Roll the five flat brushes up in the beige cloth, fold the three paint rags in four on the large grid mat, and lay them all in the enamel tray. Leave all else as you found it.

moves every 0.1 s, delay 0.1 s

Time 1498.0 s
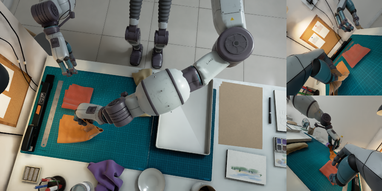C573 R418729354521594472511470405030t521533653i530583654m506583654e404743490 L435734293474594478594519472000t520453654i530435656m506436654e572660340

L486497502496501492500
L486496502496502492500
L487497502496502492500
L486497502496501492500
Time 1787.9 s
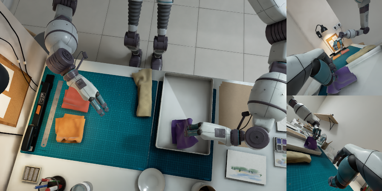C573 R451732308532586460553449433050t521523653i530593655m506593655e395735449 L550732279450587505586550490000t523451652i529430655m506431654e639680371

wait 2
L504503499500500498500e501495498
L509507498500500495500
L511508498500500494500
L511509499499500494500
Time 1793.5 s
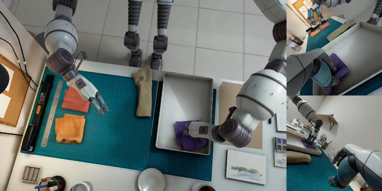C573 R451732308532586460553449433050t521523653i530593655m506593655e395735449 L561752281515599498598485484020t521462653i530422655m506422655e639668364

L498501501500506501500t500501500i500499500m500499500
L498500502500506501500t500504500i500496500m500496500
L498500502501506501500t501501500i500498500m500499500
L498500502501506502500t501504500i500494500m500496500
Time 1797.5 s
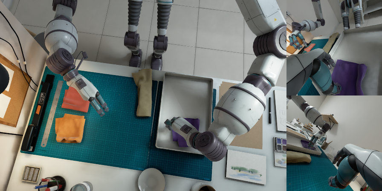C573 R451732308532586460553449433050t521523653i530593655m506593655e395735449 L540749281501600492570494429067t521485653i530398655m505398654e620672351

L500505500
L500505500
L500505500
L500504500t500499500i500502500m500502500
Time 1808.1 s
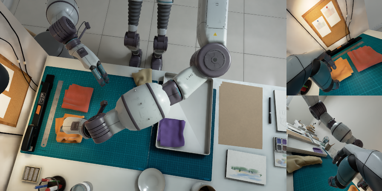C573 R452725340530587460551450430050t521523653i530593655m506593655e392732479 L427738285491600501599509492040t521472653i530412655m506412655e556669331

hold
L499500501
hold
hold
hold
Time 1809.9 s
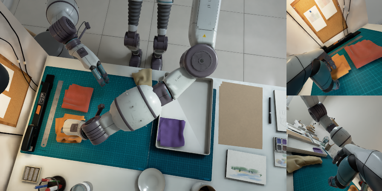C573 R452725340530587460551450430050t521523653i530593655m506593655e392732479 L423751285494600501599506491042t521473653i530411655m506411655e547674334

L501506500t500498500i500502500m500502500
L500504500500500501500t501497500i500503500m500501500
L498501500t500499500i500502500m500501500
L497500500500500501500t500499500i500501500m500501500
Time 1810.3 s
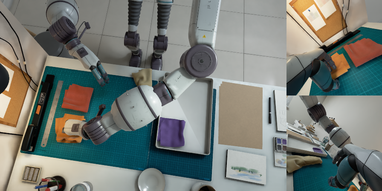C573 R452725340530587460551450430050t521523653i530593655m506593655e392732479 L423753285493600500599507491039t521471653i530412655m506412655e547676334

L497500500t500495499i500504499m500503499
Lt500499500i500502500m500501500
L498500500t500497500i500505500m500504500
L498500500500500501500t500497500m500504500
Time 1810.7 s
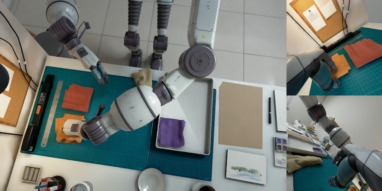C573 R452725340530587460551450430050t521523653i530593655m506593655e392732479 L422753285492600500599508491034t521469653i530415654m506414654e547677335

L497500500i500505500m500505500
L498500500t500497500m500505500
L497499500t500497500i500504500m500504500
L498500501m500504500
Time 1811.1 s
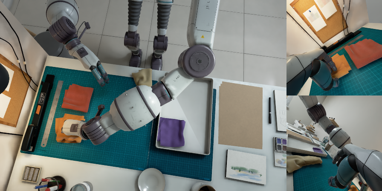C573 R452725340530587460551450430050t521523653i530593655m506593655e392732479 L421753285492600500599508491025t522466653i530420655m506419654e546677335

L498500501t500497500i500503500m500504500
L498500501t500497500
L497500500t500497500i500503500m500503500
L497500500t500497500
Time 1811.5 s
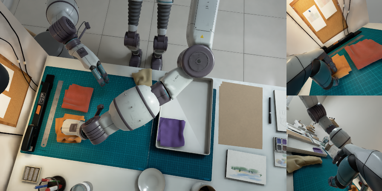C573 R452725340530587460551450430050t521523653i530593655m506593655e392732479 L420753286492600500599508491018t522462653i530424655m506424654e545677335

Lt500497500i500504500m500503500
L498499500t500496500m500503500
L498499500i500504500m500504500
L497500500t499496500
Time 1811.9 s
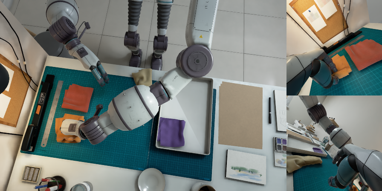C573 R452725340530587460551450430050t521523653i530593655m506593655e392732479 L419753286492600500599508491012t522459653i530427655m506426654e544677335

L498500500t499496500i500503500m500503500
L498500500t500496500i500506500m500505500
L498500500t500495500m500505500
Lt500495500i500507500m500506500
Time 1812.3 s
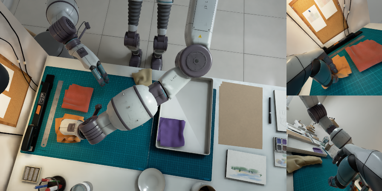C573 R452725340530587460551450430050t521523653i530593655m506593655e392732479 L418753286492600500599508491004t521456653i530431655m506431655e543677335

Lt500499499i500507498m500507499
Lt500499499m500507499
Lt500489497i499507498m500504498
Lt501481495i499510497m501504497
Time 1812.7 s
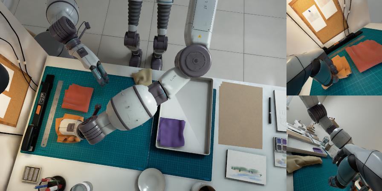C573 R452725340530587460551450430050t521523653i530593655m506593655e392732479 L418753286492600500599508491001t522457654i530435655m505435656e543677335

Lt502477493i499513495m501505496
Li499514494
Lt502478493
L500500500
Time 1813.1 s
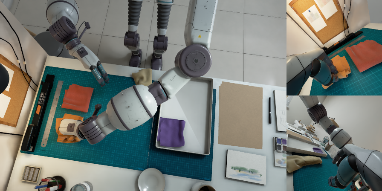C573 R452725340530587460551450430050t521523653i530593655m506593655e392732479 L418753286492600500599508491000t521455654i530436655m506436655e543677335

L500497500500500501500
L500495500
L500494500
L499493500501500501500e502495497
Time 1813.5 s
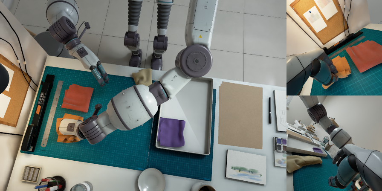C573 R452725340530587460551450430050t521523653i530593655m506593655e392732479 L418752286491600500599509491000t521454654i529435655m506435655e544677335

L499492500
L500492500500500501500
L501491500500500502500
L502490500500500503500
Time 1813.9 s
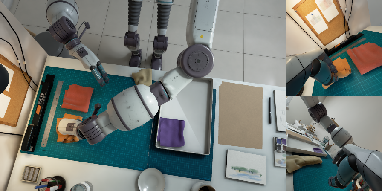C573 R451725340530587460551450430050t521523653i530593655m506593655e392732479 L418749286490599501599510491000t521454654i529435655m506435655e545675334

L502490500501500504500
L502489500501500504500
L502490500501500504500
L501490500500500504500
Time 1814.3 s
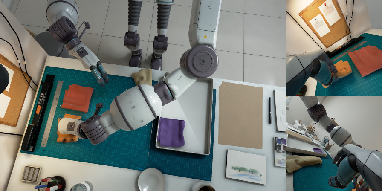C573 R452725340530587460551450430050t521523653i530593655m506593655e392732479 L418744286485599502598515491000t521454654i529435655m506435655e548676334

L501490501500500504500
L502489500500500504500
L502490500501500504500
L502490500501500504500
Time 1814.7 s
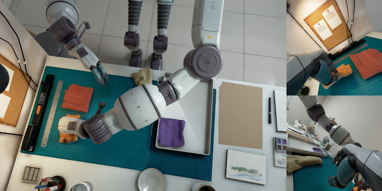C573 R452725340530587460551450430050t521523653i530593655m506593655e392732479 L419741286480598502598520491000t521454654i529435655m506435655e552676334

L501493500
hold
hold
hold
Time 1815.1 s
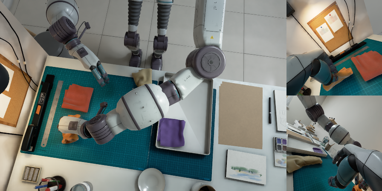C573 R452725340530587460551450430050t521523653i530593655m506593655e392732479 L419737286476597502597524491000t521454654i529435655m506435655e554677334

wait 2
L501496500500500502500e503497499
L502491500500500503500e507498499
L503488500500500503500e508500500
L502490501501500504500e508503501
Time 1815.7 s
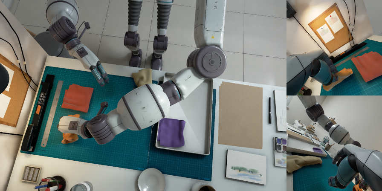C573 R451725340530587460551450430050t521523653i530593655m506593655e392732479 L419735286474597502596526491000t521454654i529435655m506435655e556676334

L502489501500500504500
L502489501500500504500
L502489500500500504500
L503490500501500504500
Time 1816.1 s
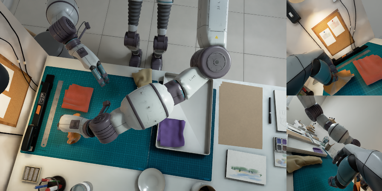C573 R452725340530587460551450430050t521523653i530593655m506593655e392732479 L420731287470595502595530491000t521454654i529435655m506435655e559677334

L504489501501501503500
L506489502501501503500
L507489501500501503500
L507490501500501503500
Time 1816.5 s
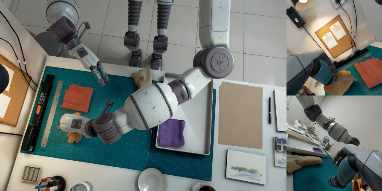C573 R452725340530587460551450430050t521523653i530593655m506593655e392732479 L421727287465594503593535491000t521454654i529435655m506435655e562678335

L506488501501501503500
L507490502501500503500
L507490502501500503500
L507490501500501503500
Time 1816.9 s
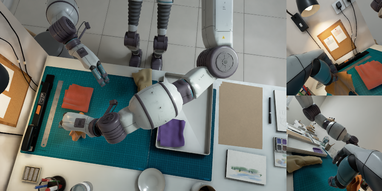C573 R452725340530587460551450430050t521523653i530593655m506593655e392732479 L424722287461592504591540490000t521453654i529434656m506435655e567679335

L504493500500501502500
Le502497499
hold
hold
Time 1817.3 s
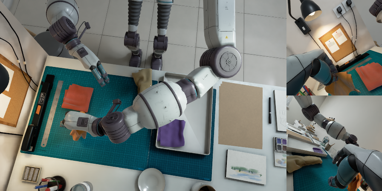C573 R452725340530587460551450430050t521523653i530593655m506593655e392732479 L426719288458591505590542490000t521453654i529434656m506436655e569679336

hold
hold
hold
hold
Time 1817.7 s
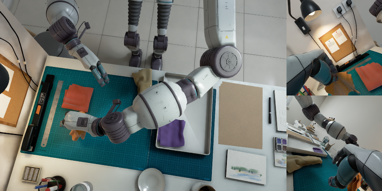C573 R452725340530587460551450430050t521523653i530593655m506593655e392732479 L426719288458591505590542490000t521453654i529434656m506436655e569679335

hold
hold
hold
hold
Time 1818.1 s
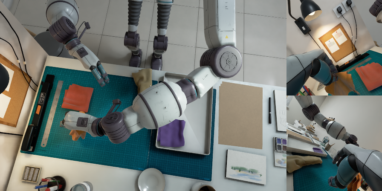C573 R452725340530587460551450430050t521523653i530593655m506593655e392732479 L426719288458591505590542490000t521453654i529434656m506436655e569679335

hold
hold
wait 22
L507496502
L514493503500500501500
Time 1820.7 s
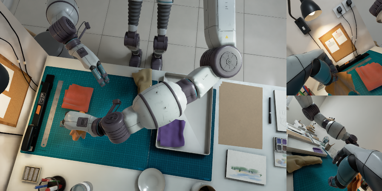C573 R452725340530587460551450430050t521523653i530593655m506593655e392732479 L426719288458591505590542490000t521453654i529434656m506435655e569679335

L519491503
L518492504501500502500
L517492504
L517492504
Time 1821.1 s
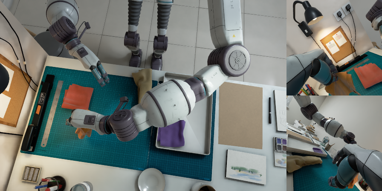C573 R452725340530587460551450430050t521523653i530593655m506593655e392732479 L433715289456590505589544490000t521453654i529434656m506436655e576679336

L517491503500500501500
L518492503e519498503
L522496505500500501500e523498505
L526498507e526500507
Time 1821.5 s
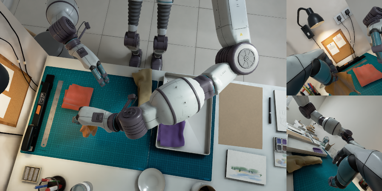C573 R452725340530587460551450430050t521523653i530593655m506593655e392732479 L440712291455589505589545490000t521453654i529434656m506435655e584678338

L528500508501500501500e527502510
L528500508501501501500e527502510
L528498508
L528500508501500501500
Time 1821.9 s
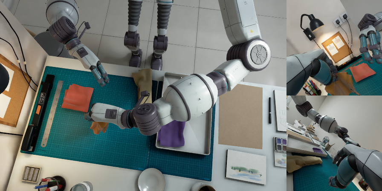C573 R452725340530587460551450430050t521523653i530593655m506593655e392732479 L452711294454589505588546490000t521453654i529434656m506436655e595678341

L528499508
L528500508
L528500508500501501500e525499512
L528499508
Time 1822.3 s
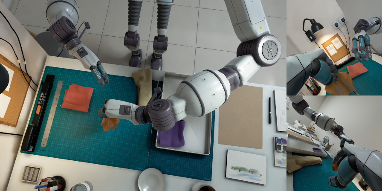C573 R452725340530587460551450430050t521523653i530593655m506593655e392732479 L463711297453588505588547491000t521453654i529434656m506436655e606680346

L528499508
L528500508
L528500508501500501500
L528499507
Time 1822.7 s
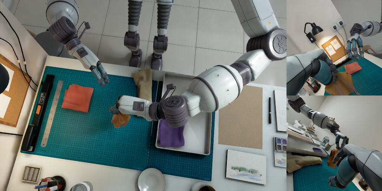C573 R452725340530587460551450430050t521523653i530593655m506593655e392732479 L475711301452588505587548490000t521453654i529434656m506436655e617679352

L528500508e523496514
L528500508e523495514
L528499508e522496515
L528499508501501501500e521497517
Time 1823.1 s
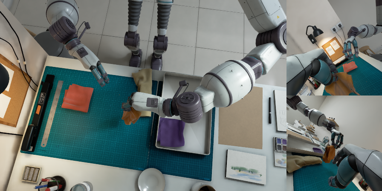C573 R452725340530587460551450430050t521523653i530593655m506593655e392732479 L487711304451587505587549490000t521453654i529434656m506436655e627678359

L528500508
L528501507
L525501507500500501500
L522500506
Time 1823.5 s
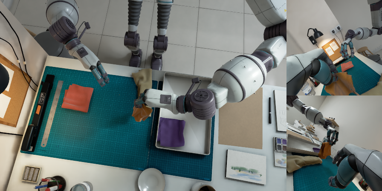C573 R452725340530587460551450430050t521523653i530593655m506593655e392732479 L498711307450587506586550490000t521453654i529434656m506436655e635677366

L520501505
L518501504
L512501503
hold
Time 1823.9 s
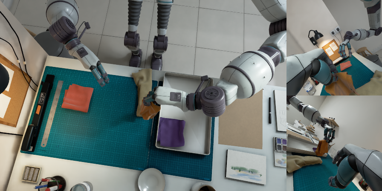C573 R452725340530587460551450430050t521523653i530593655m506593655e392732479 L506711309450586505586551490000t521453654i529434656m506436655e641676372

hold
hold
hold
hold
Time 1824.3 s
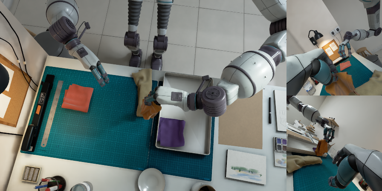C573 R451725340530587460551450430050t521523653i530593655m506593655e392732479 L507711309450586506586551490000t521453654i529434656m506436655e642676372

L501500500
hold
hold
hold
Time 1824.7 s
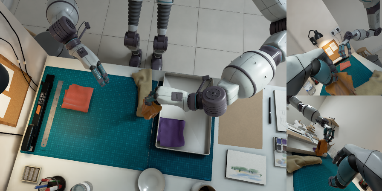C573 R452725340530587460551450430050t521523653i530593655m506593655e392732479 L507711309450586506586551490000t521453654i529434656m506436655e642676372

hold
hold
L508500502500500501500e506496504
L516500504
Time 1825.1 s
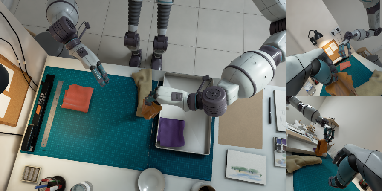C573 R452725340530587460551450430050t521523653i530593655m506593655e392732479 L507711309450586506586551490000t521453654i529434656m506436655e642676372

L521501505500500501500
L521501506
L521501505501500501500
L520501505
